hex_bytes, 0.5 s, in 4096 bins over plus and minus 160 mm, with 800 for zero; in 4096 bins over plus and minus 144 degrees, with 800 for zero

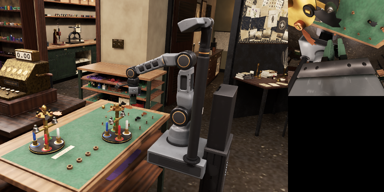R -47 504 1451, 2 100 0, -10 0 99, 13. Base. Camera 731, 1 30 95, 100 -4 0

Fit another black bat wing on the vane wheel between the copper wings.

9A95726948147F9A55FFF800800800
